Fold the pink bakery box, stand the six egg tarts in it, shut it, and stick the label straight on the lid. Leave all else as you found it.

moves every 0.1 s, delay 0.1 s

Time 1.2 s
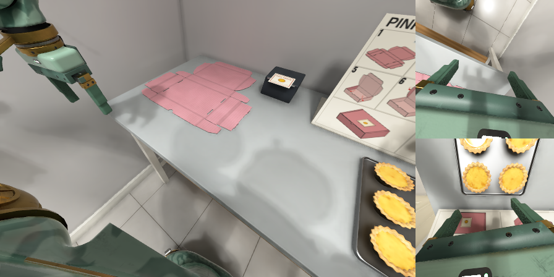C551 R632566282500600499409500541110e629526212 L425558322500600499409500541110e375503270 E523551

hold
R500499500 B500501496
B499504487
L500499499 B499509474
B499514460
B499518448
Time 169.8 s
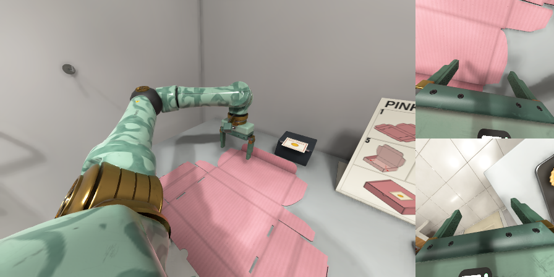C531 R634573180499600500458500591110e585534128 L527585362502600498427503569110e454532355 E565531

hold
L499501500
L497512501
L494522502
L495521502
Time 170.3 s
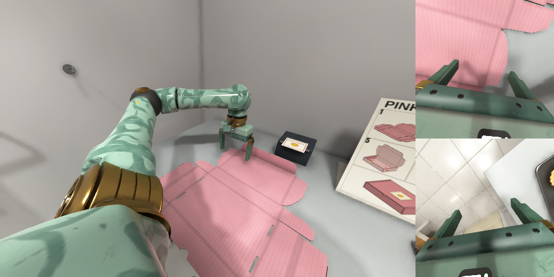C531 R634574180499600500458500591110e585534128 L527588362502600498427503568110e454532355 E565531

L498512501
L499507500
L499507500
L499506500
L500507500500500500495
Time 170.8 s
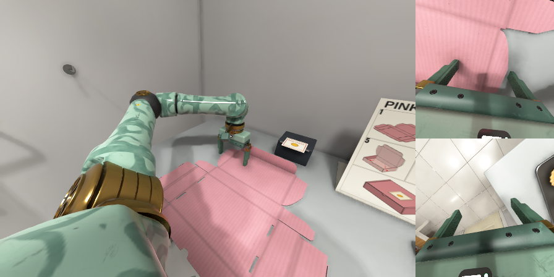C531 R634574180499600500458500591110e586534129 L526594363502600498427502568109e453535355 E565531

L501508499
L502509498499500499495
L501509498499500499495
L501509498
L501509498499500500495
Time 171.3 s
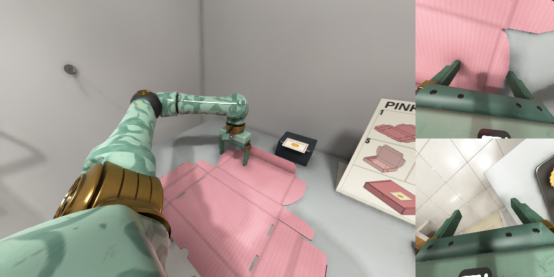C531 R634574180499600500458500591110e586534129 L526594363502600499427502568104e454535355 E565531

hold
L501509499499500499495
hold
hold
hold
L502509498499500500505
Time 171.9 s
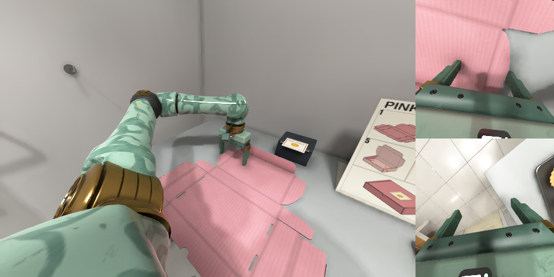C531 R634573180499600500458500591110e586534129 L526594363502600499427502568100e454535355 E565531

hold
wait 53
L501507498503500504504
L501504498508500508500e514490501
L502501497513499514500e528482501
L503500496515499517504
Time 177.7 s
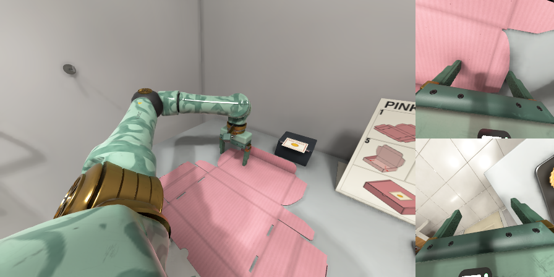C531 R634573180499600500458500591110e586534129 L526593362498600502427497568099e456533355 E565531

L502503497511500513504
L501507499506500507504
L499509500502500503504
hold
L499510500500500502504
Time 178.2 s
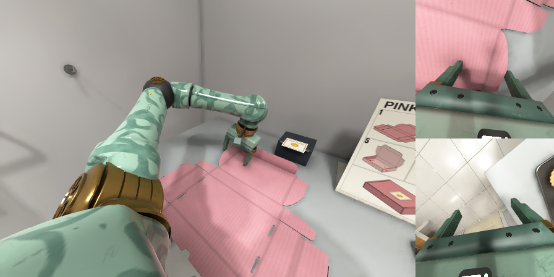C531 R634573180499600500458500591110e586534129 L528590362484597516429477566093e465526355 E565531

hold
L499510500500500502504
hold
L499510500500500501504
L499510500
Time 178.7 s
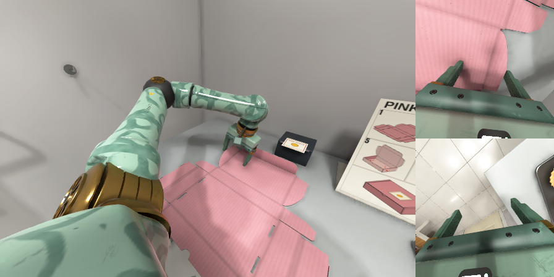C531 R634574180499600500458500591110e586534129 L527590362483597517429476566091e466525355 E565531

L499510500500500501504
hold
L499510500500500501504
L500510499
L500510499499500501504
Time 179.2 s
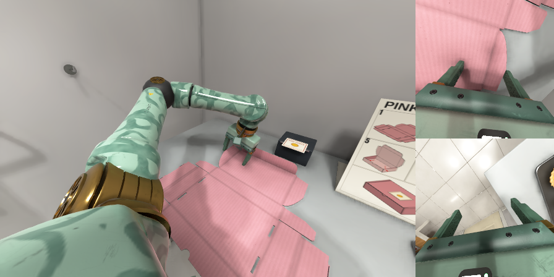C531 R634573180499600500458500591110e586534129 L527590362483597517429476566088e465526355 E565531

L500510499
hold
L500510499499500501504
hold
hold
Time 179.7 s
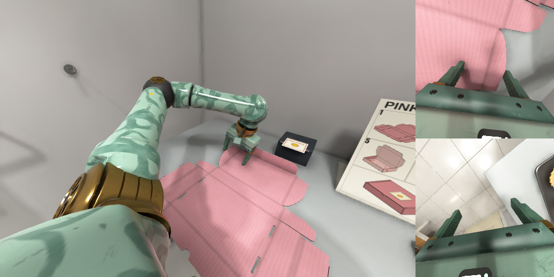C531 R634573180499600500458500591110e586534129 L527590362483597517429476566087e466525355 E565531

hold
hold
hold
L501510498499500500504
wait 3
L499511500495499496517
L497512501491499492519
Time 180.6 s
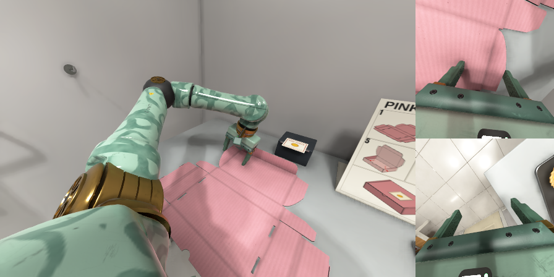C531 R634573180499600500458500591110e586534129 L527590362483597518429475566086e466525355 E565531

L497514502488500488500
L497515502489500488500
L498512501493500492500
L499509500496500497496
L500507499498500500500
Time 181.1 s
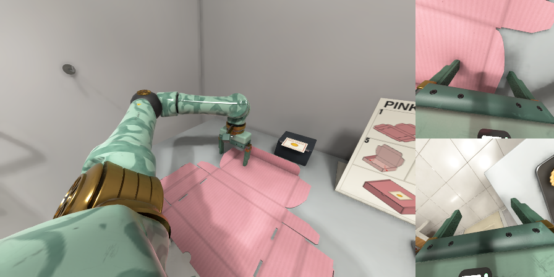C531 R634573180499600500458500591110e586534129 L526594362502600499427502568105e453535355 E565531

L502507497498500499496
L503507497500500500500
L503506496501500502496
L502504497503499504496
L501503498506499506496
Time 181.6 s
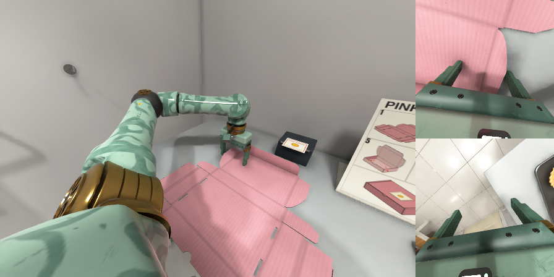C531 R634573180499600500458500591110e586534129 L527594362501600499427501569095e455534355 E565531

L501502498507500508496
L501502498507500509496
L502502497508500509500e521489500
L503503497508500509496
L503503496507500509500
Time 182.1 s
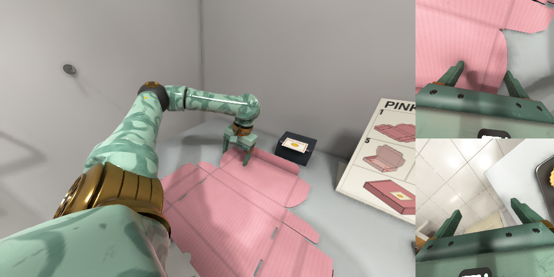C531 R634573180499600500458500591110e586534129 L528592361490599510427486567087e461528355 E565531

L503504496507500508496
L503505496506500507500
L503506496505500506496
L503506496504500505500
L503507496503500505496
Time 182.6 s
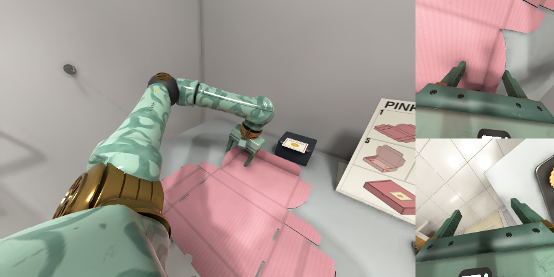C531 R634573180499600500458500591110e586534129 L529590360480596520430471565080e470522354 E565531

L504507496504500506500
L504507496504500507496
L504508495504500506496
L504508496502500503496
L503509496500500501496
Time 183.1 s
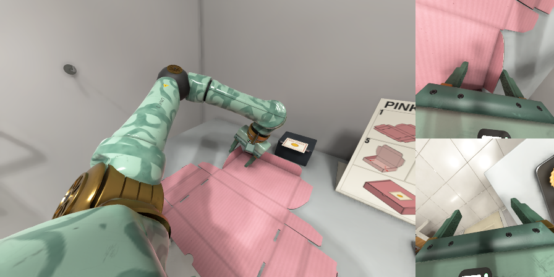C531 R634573180499600500458500591110e586534129 L531589358471592527433460563071e479518352 E565531

L503510497498500498496
L503512497494500494496
L502513497490500490496e480520509
L501513498486500486496e469525510
L500512499485499485496e465528509
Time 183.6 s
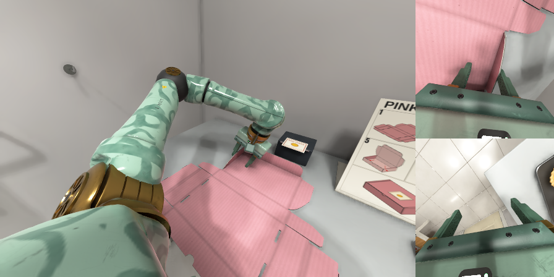C531 R634574180499600500458500591110e586534129 L533591357478595521431469565056e475521353 E565531

L500510499490499490496
L500507500497499497496
L500506499500500500500
hold
hold
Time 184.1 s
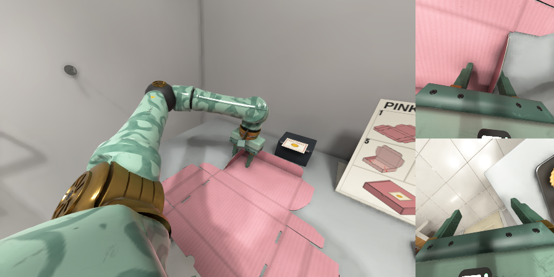C531 R634574180499600500458500591110e586534129 L533593357493599508427489568051e466528356 E565531

L500506500500500501496
hold
hold
hold
L499506500500500500505
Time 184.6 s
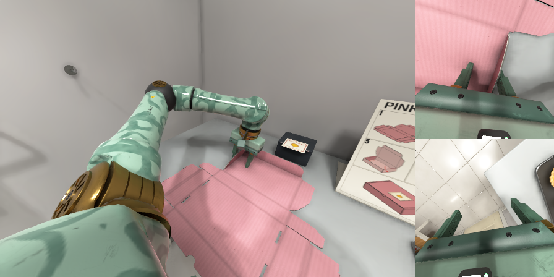C531 R634574180499600500458500591110e586534129 L533593357492599508427489568050e466528356 E565531

hold
L499506500500500501505
hold
L500506499500500501505
hold
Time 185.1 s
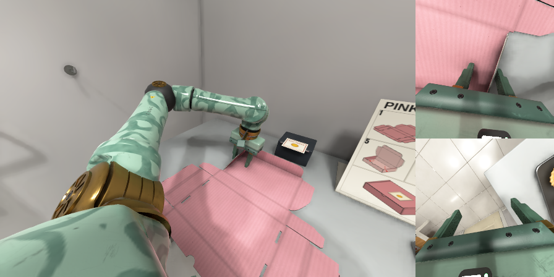C531 R634574180499600500458500591110e586534129 L533593357493599508427489568046e466528356 E565531

L500506500500499501505
hold
L499506500500500501505
hold
L499506500500500500505
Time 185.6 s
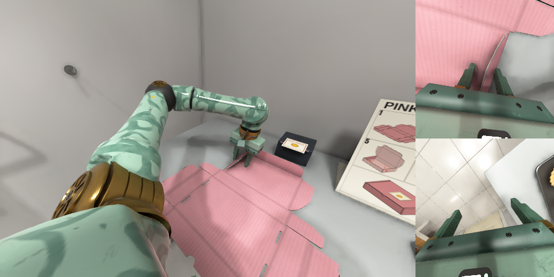C531 R634574180499600500458500591110e586534129 L533593357493599507427489568042e466528356 E565531

hold
L499506500500499501505
hold
L499506500500500501505
L499505501501500502514
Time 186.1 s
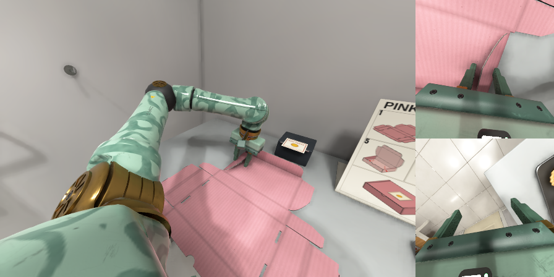C531 R634574180499600500458500591110e586534129 L533593356493599507427490568035e466528356 E565531

L500503502508500509500
L502501502515499517512
L503499501520499522500
L503500500519500521494
L503503500514500515500
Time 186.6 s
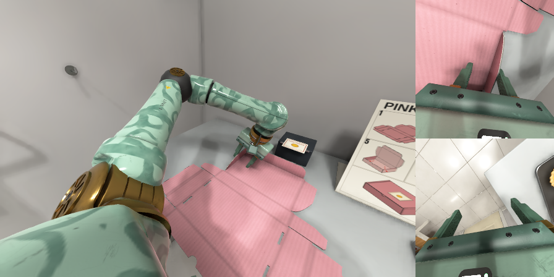C531 R634574180499600500458500591110e586534129 L534591357471592527433460562052e479520353 E565531

L503506500508500509493
L502507500505499505494
L502507499504500504493
L502508500501500501494e506505500
L502509500497500496493e495510506
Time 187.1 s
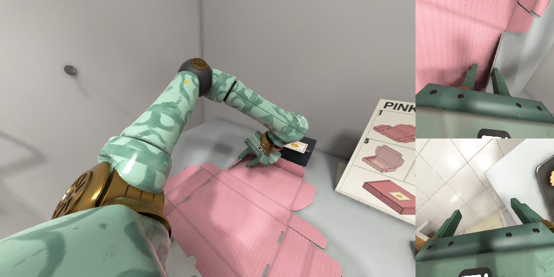C531 R634574180499600500458500591110e586534129 L535591355460583538439445557031e493514347 E565531

L502510500492500491500e479513512
L501510501488500487496e470517515
L501511500482499481500e452525519
L500510501479499477500e445532518
L500509501485499483500
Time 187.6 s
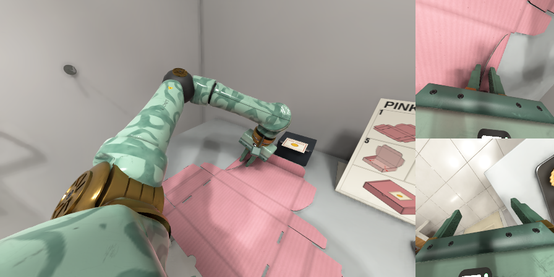C531 R634574180499600500458500591110e586534129 L536592355480596518430473566019e481520352 E565531

L500507501494500493500
hold
hold
L501503501516499518505
L501500502530499533519
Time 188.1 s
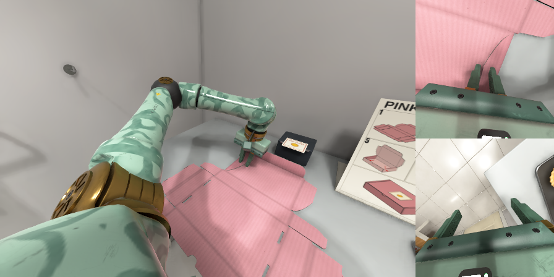C531 R634573180499600500458500591110e586534129 L536593355489599510428485567021e471526355 E565531

L502498503529500531500e577471471
L499500504517500518519e541492483
L495501507e510502497
L495505506500499501515
L493503507497499497500
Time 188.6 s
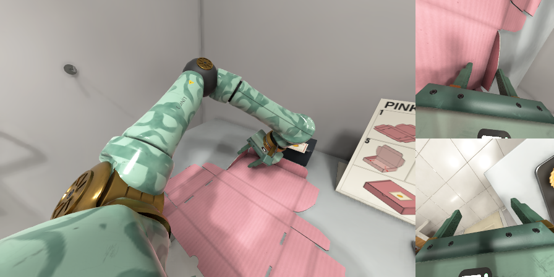C531 R634573180499600500458500591110e586534129 L535588357456579542442439554061e496513346 E565531

L494502506495499494500
L495486505
L500470501499500498510
L515472486496500495500e501486493
L530488471491500491511e510497496
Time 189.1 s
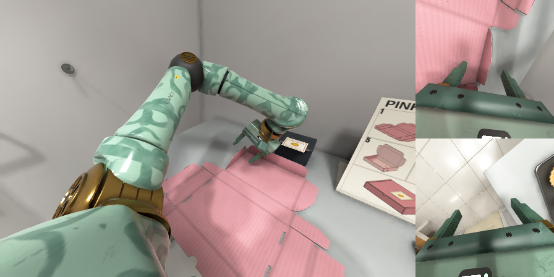C531 R634573180499600500458500591110e585534128 L534580357461585536438447558077e488511346 E565531

L540503463488500488500e517504497
L545509459487500486511e519507497
L547510456487500485500e521510497
L548509455486500484511e522512497
L548509455486500484500e521513497
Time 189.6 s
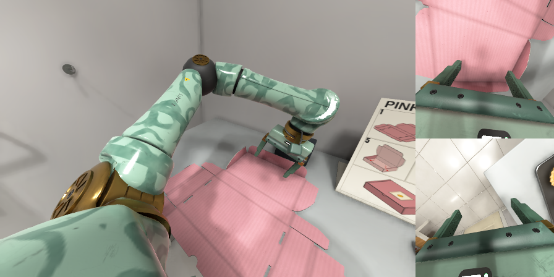C531 R634573180499600500458500591110e585534128 L556582337482597517429475566109e496512344 E565531

L545508459487500485500e519513497
L528505473491500490500e511510499
L511502489
hold
hold
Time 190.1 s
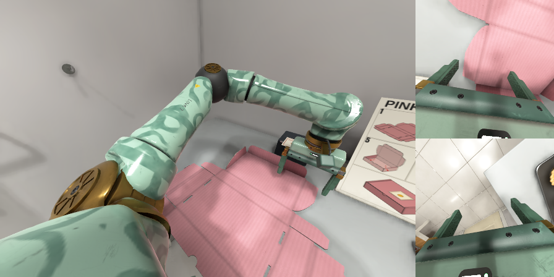C531 R634573180499600500458500591110e585534128 L570584323498600502426497567110e503517343 E565531

hold
hold
hold
L500501500
hold
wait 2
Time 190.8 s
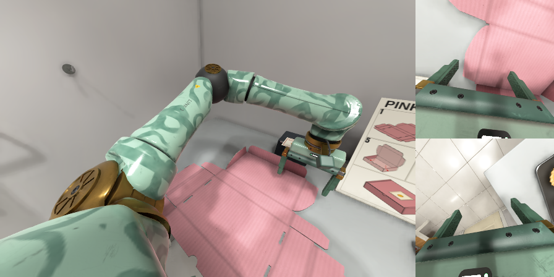C531 R634573180499600500458500591110e585534128 L571585324498600501426498568110e503517343 E565531

L499512497500502500500
L499522495500503500500
L500521496
L500512499
L499507500
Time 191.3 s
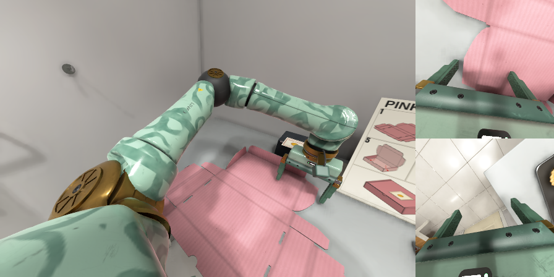C531 R634573180499600500458500591110e585534128 L570592322498600501428497570110e505520343 E565531

L499507500
L500506499
L499507500500500500495
L498508501
L498509501499500500495
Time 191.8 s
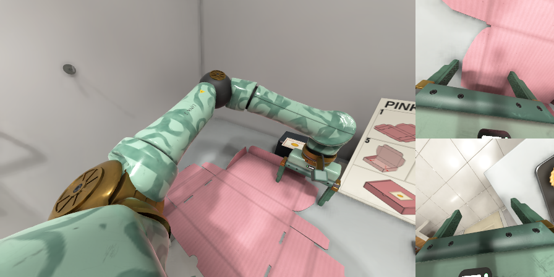C531 R634573180499600500458500591110e586534129 L571594323498600502428497570107e506520344 E565531

L498509502
L498509501499500500495
hold
L498509501
hold
L498509501499500500495
hold
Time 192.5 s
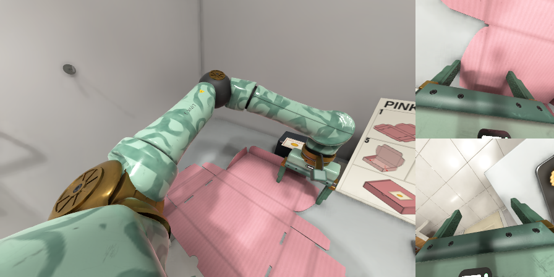C531 R634573180499600500458500591110e586534129 L571594323498600502428497569102e505520344 E565531

hold
hold
L498509501499500500505
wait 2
L497509502499500499505
hold
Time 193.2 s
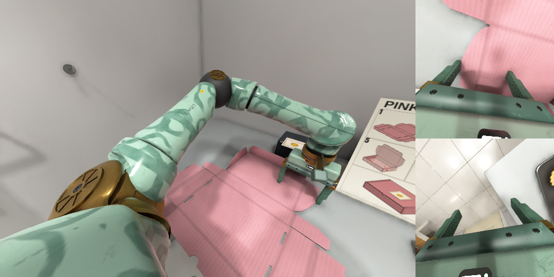C531 R634573180499600500458500591110e586534129 L571594323498600502428497569099e506520344 E565531

hold
L497509502499500500500
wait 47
L497507502495500496504e487512511
L497504502490500491500
L496502503486501486500
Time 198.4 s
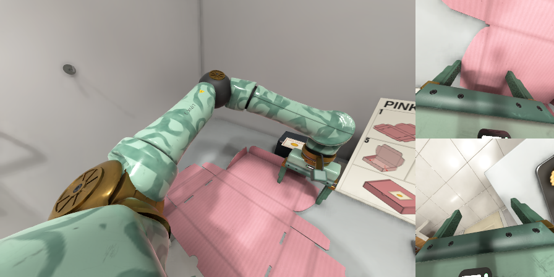C531 R634574180499600500458500591110e585534129 L571593323499600501428499570099e504521345 E565531

L495501505484501484500
L495504504488500489504
L497507503494500495504
L498510502498500499504
hold
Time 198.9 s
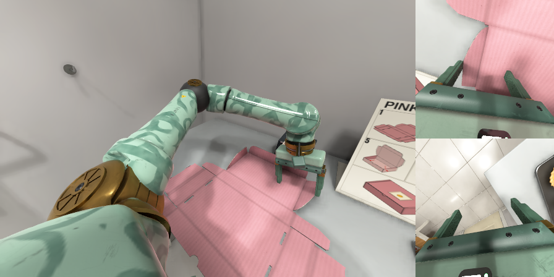C531 R634574180499600500458500591110e586534129 L570590323518597484431524568092e492527352 E565531

L498511502499500500504
hold
L498512502499500501504
L498511502
L498512502500500501504
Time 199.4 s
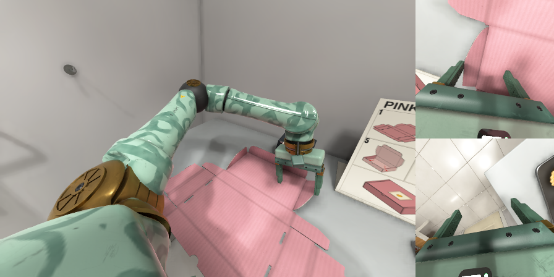C531 R634574180499600500458500591110e586534129 L570590323519597483431525568088e491527352 E565531

hold
L498511502500500501504
hold
L498511503500500500504
hold
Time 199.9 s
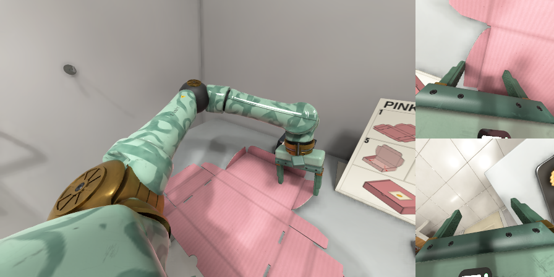C531 R634574180499600500458500591110e586534129 L570590323518597483431525568083e491527352 E565531

L497511503500500501500
L498511502501500502523
L501511500505501506500
L504513498509501510524
L504516498511501513500e532493485
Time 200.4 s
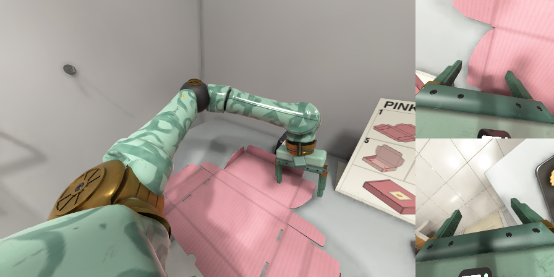C531 R634573180499600500458500591110e586534129 L571590323516598485430522568103e493526351 E565531

L503516499510500512500
L502512500507500507500
L501509500503501502496
L499508502501501500500
L497508503500501500496
